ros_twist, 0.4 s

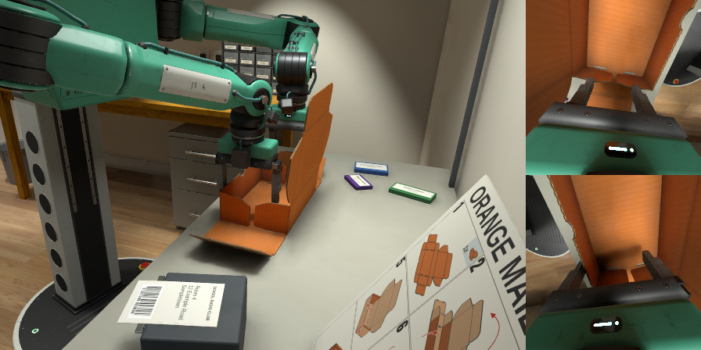R 557 18 852, 0 5 -100, 97 25 1, 106. L 541 201 878, 3 -1 -100, -97 -26 -2, 71. Base. Camera 1009 -572 1213, -53 75 -39, 81 59 3

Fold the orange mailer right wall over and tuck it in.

right_twist: {linear: {x: 0.044, y: -0.123, z: 0.112}, angular: {x: 0.22, y: 0.28, z: -0.84}}
right_gripper: {position: 0.066}
left_twist: {linear: {x: -0.001, y: 0.000, z: 0.000}, angular: {x: 0.00, y: 0.00, z: 0.00}}
left_gripper: {position: 0.072}
cmd_vel: {linear: {x: 0.000, y: 0.000}, angular: {z: 0.000}}
